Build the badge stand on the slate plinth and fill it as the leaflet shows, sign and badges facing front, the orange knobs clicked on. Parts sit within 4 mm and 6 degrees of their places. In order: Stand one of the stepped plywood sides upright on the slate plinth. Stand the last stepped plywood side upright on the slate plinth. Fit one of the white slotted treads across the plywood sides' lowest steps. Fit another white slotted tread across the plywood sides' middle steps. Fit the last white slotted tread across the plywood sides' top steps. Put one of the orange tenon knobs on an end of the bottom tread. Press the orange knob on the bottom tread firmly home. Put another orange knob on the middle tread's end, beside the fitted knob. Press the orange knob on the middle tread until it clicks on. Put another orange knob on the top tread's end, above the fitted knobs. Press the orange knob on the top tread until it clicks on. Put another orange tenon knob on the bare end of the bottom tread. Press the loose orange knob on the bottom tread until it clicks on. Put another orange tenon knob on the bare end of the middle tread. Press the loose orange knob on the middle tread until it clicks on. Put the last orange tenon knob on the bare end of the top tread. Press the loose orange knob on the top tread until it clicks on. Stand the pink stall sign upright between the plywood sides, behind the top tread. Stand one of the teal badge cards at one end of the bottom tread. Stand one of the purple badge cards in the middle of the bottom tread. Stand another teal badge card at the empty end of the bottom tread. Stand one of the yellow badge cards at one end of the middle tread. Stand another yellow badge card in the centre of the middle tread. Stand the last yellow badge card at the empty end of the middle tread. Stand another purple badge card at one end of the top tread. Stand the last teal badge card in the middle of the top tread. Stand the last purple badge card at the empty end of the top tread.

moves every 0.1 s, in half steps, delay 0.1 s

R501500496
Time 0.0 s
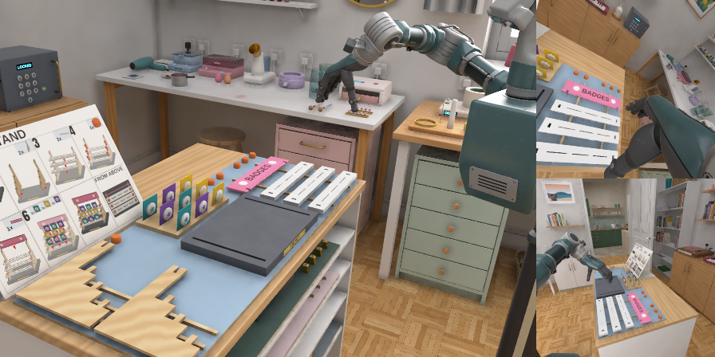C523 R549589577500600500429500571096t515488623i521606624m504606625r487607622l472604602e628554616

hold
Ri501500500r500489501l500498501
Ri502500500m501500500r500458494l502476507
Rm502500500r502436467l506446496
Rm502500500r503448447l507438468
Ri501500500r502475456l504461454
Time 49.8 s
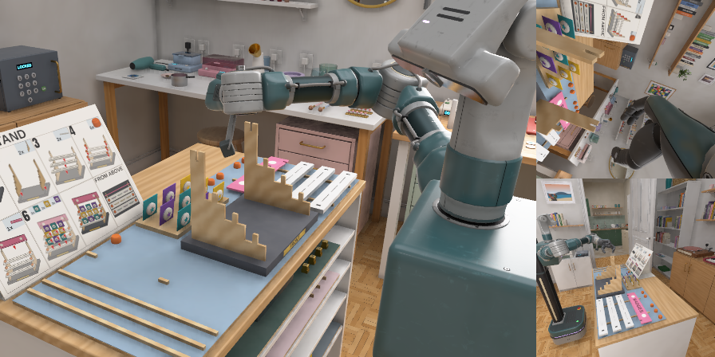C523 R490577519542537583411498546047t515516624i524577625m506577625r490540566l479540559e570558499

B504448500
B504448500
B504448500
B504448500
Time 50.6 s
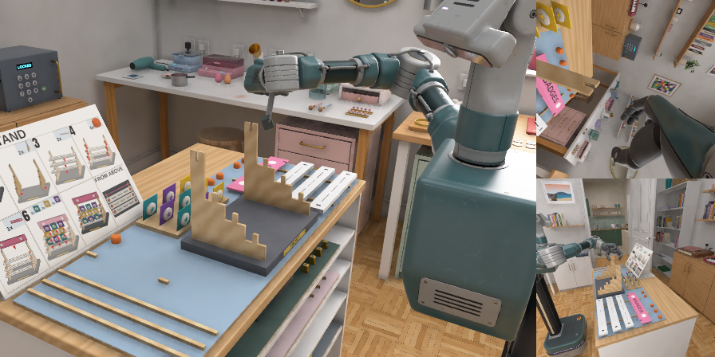C523 R508577560542537583411498546047t515516624i524577625m506577625r490540566l479540559e587558540

B503460500
B503464500
B503468500
B502473500
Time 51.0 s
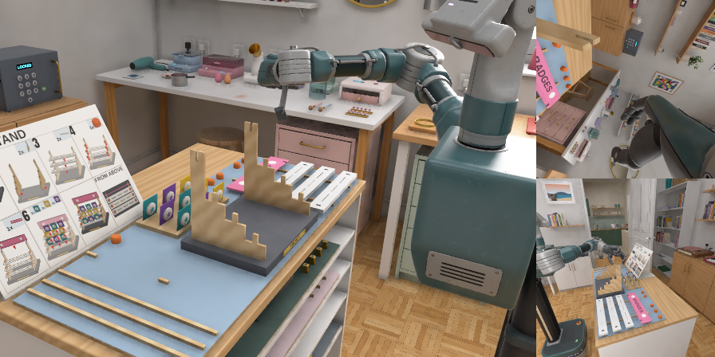C523 R515577576542537583411498546047t515516624i524577625m506577625r490540566l479540559e593558555

B502478500
B501482500
B501487500
B500493500
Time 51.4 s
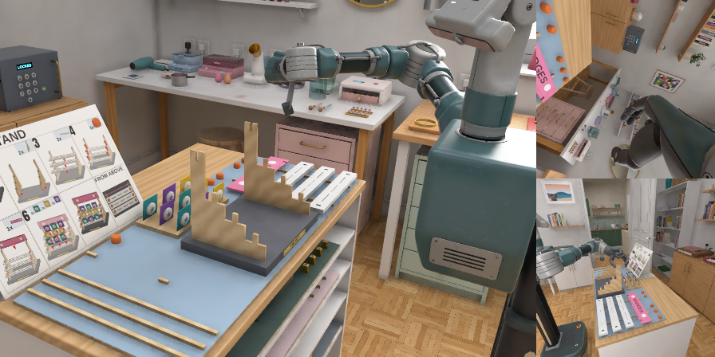C523 R518577584542537583411498546047t515516624i524577625m506577625r490540566l479540559e597558562

hold
hold
hold
hold
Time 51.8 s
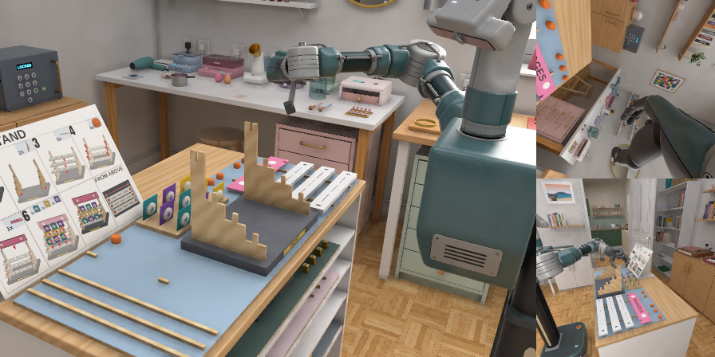C523 R519577585542537583411498546047t515516624i524577625m506577625r490540566l479540559e597558562

hold
R505498497498500502500
R508500492493500505500t500498500i500502500m500503500
R517512489486500507500
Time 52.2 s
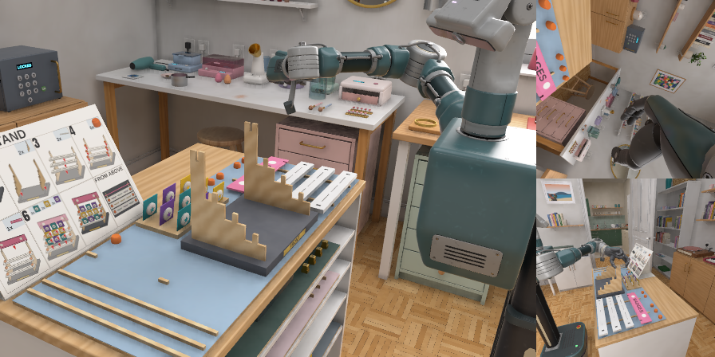C523 R519577585542539582411498546047t515516624i524577625m506577625r490540566l479540559e598558563

R525530489479500510500i500502500m500502500
R531546489473500512500
R536556486470500516500
R539558484467500517500
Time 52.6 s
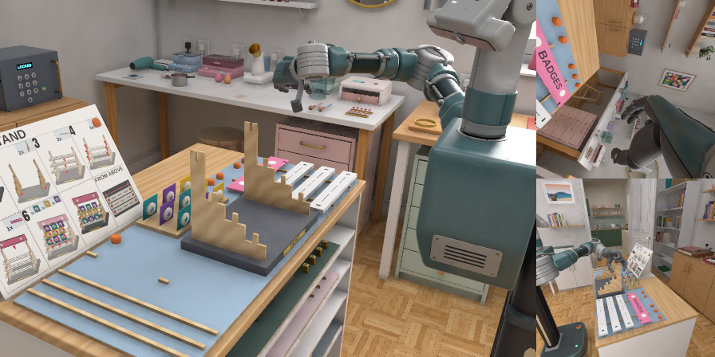C523 R525585583538556574411499546051t515514624i524579625m506580625r490540566l479540559e607564565

R540558485465500517500
R540560485465498517500
R538560486465498517500
R540560487465500517500
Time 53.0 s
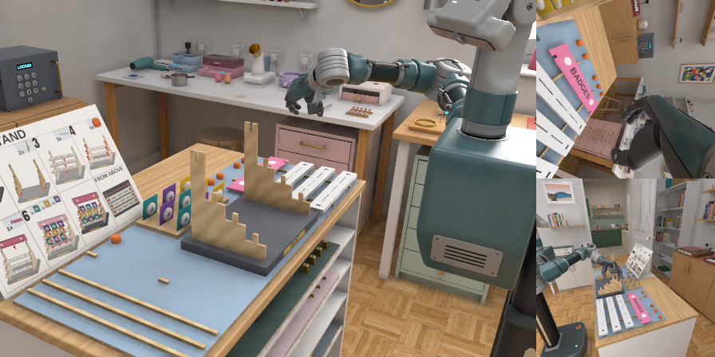C523 R533600579529577557411499546051t515514624i524580625m506580625r490540566l479540559e621572565

R540562487465500519500
R540564487465500517500
R540564487465500517500
R540564487465500517500
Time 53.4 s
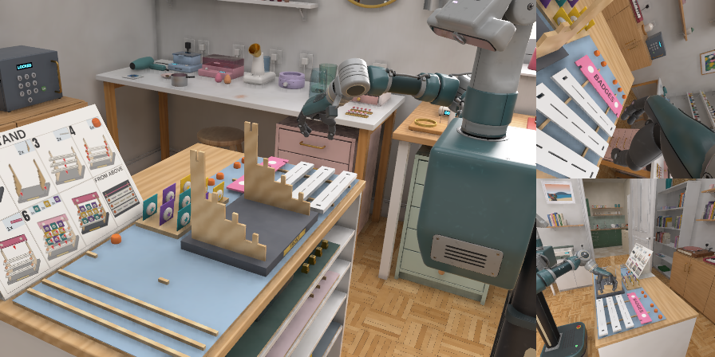C523 R541614576518592535411500545051t515514624i524580625m506580625r490540566l479540559e638579561

R542566487467500517500
R542566487467500517500
R540566489468500515500e562526461
R531568491475500513500
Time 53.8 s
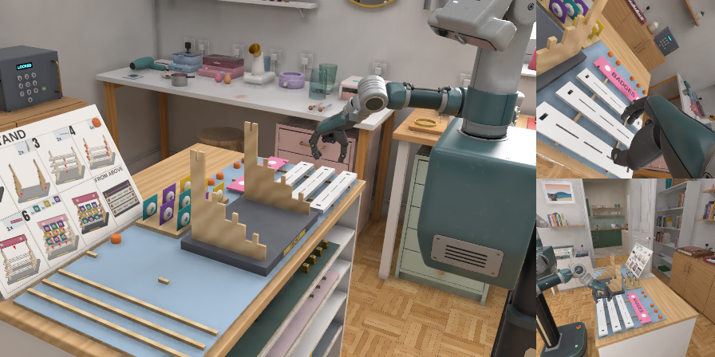C523 R549629573506599510411501545051t515514624i524580625m506580625r490540566l479540559e653584553

R518566492484500509500
R510550494
R503530497
R500514498
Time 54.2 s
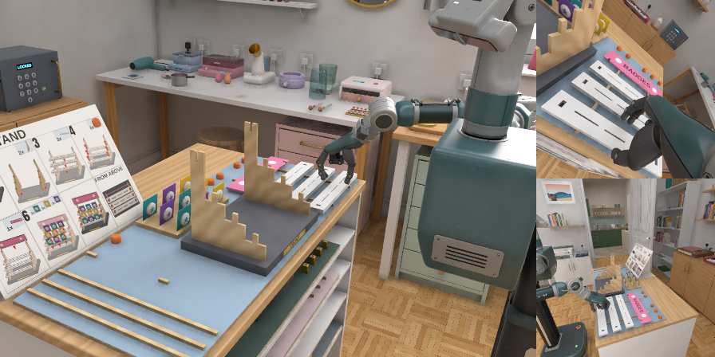C523 R553642571501600500411501545051t515514624i524580625m506580625r490540566l479540559e656585551

R500504498500500500500
hold
hold
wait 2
R499498496
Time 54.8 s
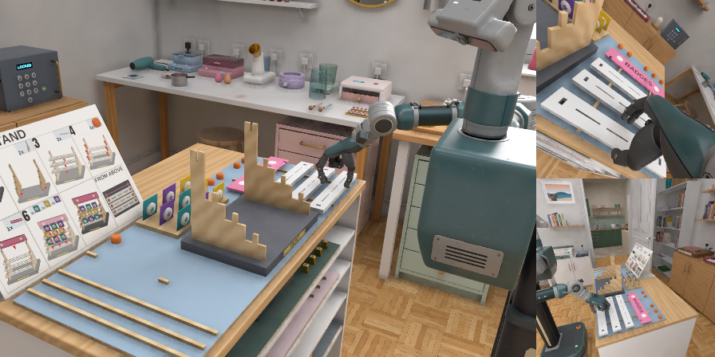C523 R553643571501600500411501545051t515514624i524580625m506580625r490540566l479540559e656585551

hold
hold
hold
R500504498
R500510498
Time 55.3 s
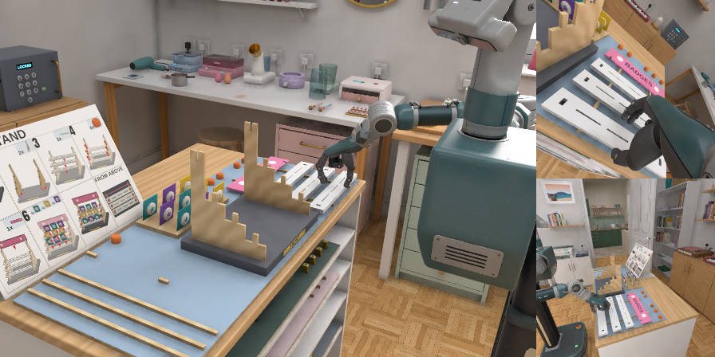C523 R552643571501600500411501545051t515514624i524580625m506580625r490540566l479540559e656585551

R500518498
R500524498
R500520498
R500514498
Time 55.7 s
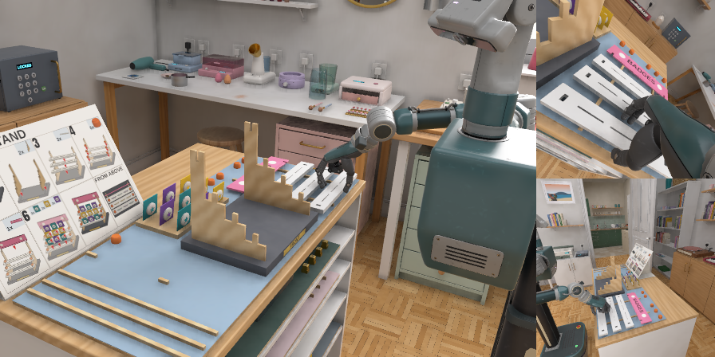C523 R552648571501600499411501545051t515514624i524580625m506580625r490540566l479540559e655585551

hold
hold
Rt500503500i500497500m500497500
Rt500509500i500492500m500492500
Rt500504500i500499500m500499500
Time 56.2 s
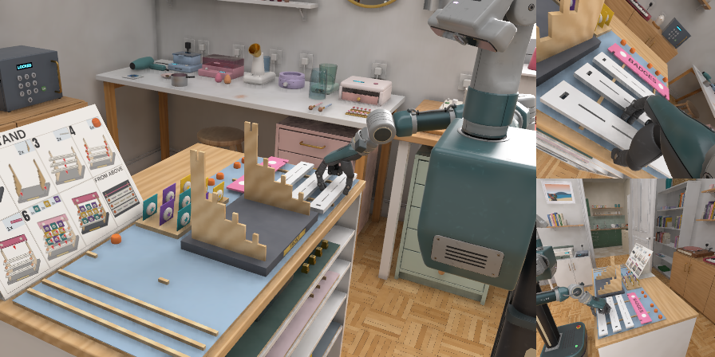C523 R553649571501600500411501545048t515515624i524578625m506578625r490540566l479540559e655585552

Rt501515498i499493499m500494498r500500498l500500499
Rt502528493i499488498m500488496r500500497l500500497
Rt503536488i498481496m500482494
Rr500500497
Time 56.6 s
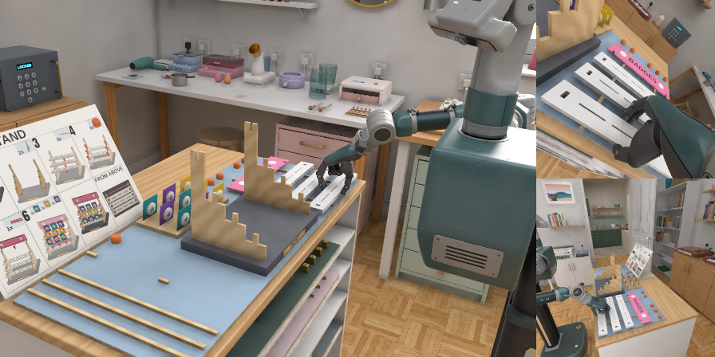C523 R553649571501600499411501545039t515522624i524575625m506575625r490540564l479540557e655585552

Rt503536487i498479495m499480494r500500497l501501498
Rl501501498
Rr500500497l501501498
Ri498480495l500500498
Rt504536487i498481495m499482494r500501497l500500498
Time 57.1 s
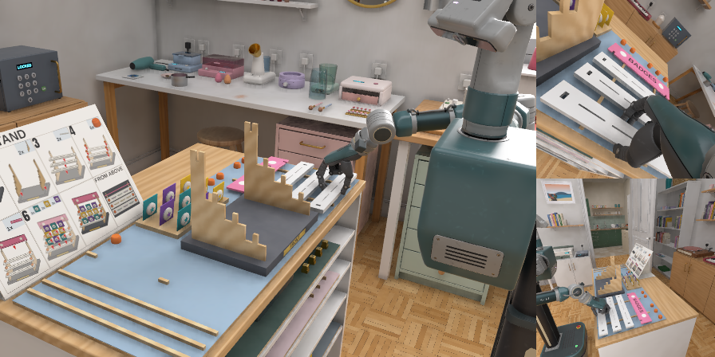C523 R552649571501600499411501545038t515521624i524574625m506574625r490540560l479541554e655585552

R501488496
R501474496t504535488i498482496r500501498l500501498
R498452491500500502500
R493434484498500502500t503534488m500483494r500501499
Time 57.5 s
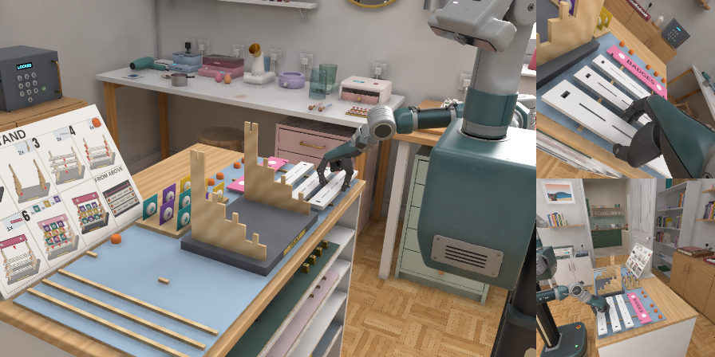C523 R552643571501600499411501545038t515521624i523574625m505574625r490541557l478541552e656585551

R484420472496500501500
R475418455496500501500t502533489i499482496m500484495r499501499
R463430436496500501500r499501499
R456444422498500500500i499483496
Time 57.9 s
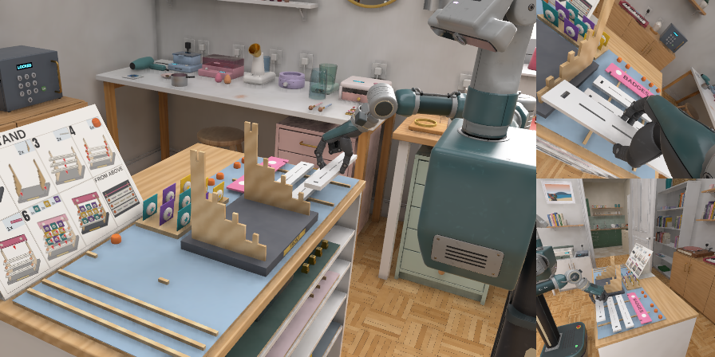C523 R547627562500600496411501545038t515521624i523574625m506574625r490542556l478542551e652583553

R451460411501500496500
R448470404t503532490
R449476402501500496500
R448480404501500496500e403458531
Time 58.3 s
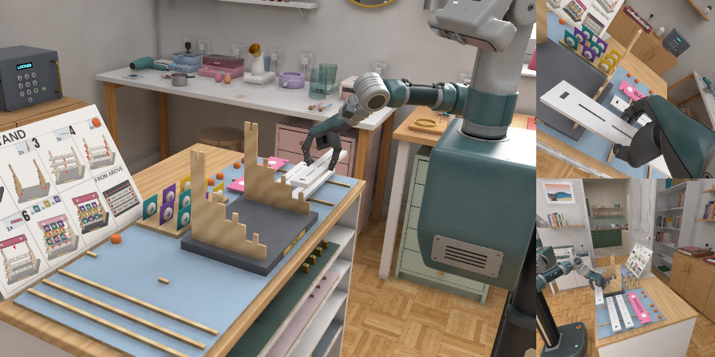C523 R537620542502600497411503546038t515521624i524574625m506574625r490542556l478542551e635579562

R446488403501500496500e391452526
R444494403503500497500e377454517
R442506403502498498500e373466508
R441512406t503531490i499484496m500485495r500501500e372470495
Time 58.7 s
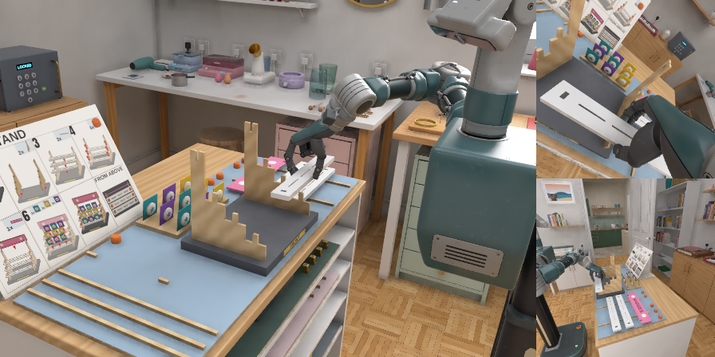C523 R524619522505600499411504545038t515521624i524574625m506574625r490542556l478542551e608569565

R448518414503500503500e380476487
R456520424
R469524446503500503500
R483526467
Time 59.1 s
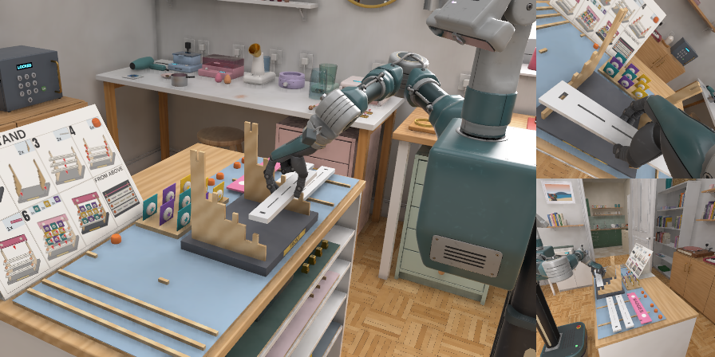C523 R515624506503600502411502545038t515521624i524574625m507574625r490543556l478542551e584565562

R495526485
R499522494500500502500
R501512496
hold
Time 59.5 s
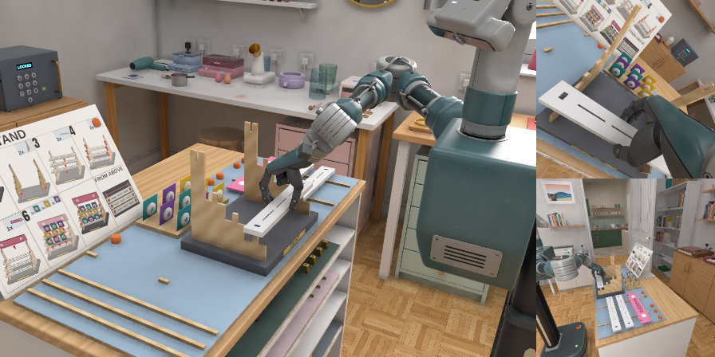C523 R514629505502600502411501546038t515521624i524574625m507574625r490543556l478542551e581568561

hold
hold
R500502498
R500502500502502498500
R498504500
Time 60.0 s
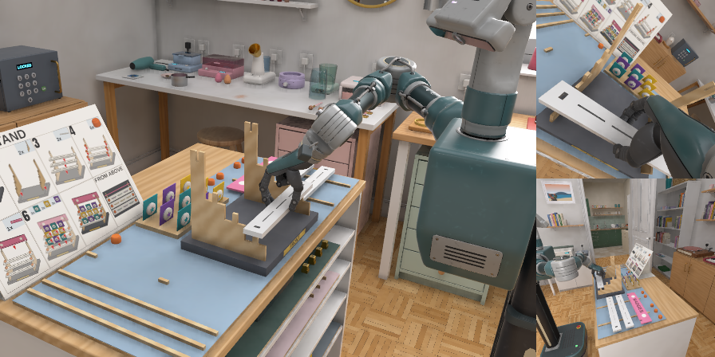C523 R514629505503600502411501546038t515521624i524574625m507574625r490543556l478542551e581568561

R498504500500502498500
R498504500t504531489i498484496m499484495
R498506498
R503506497
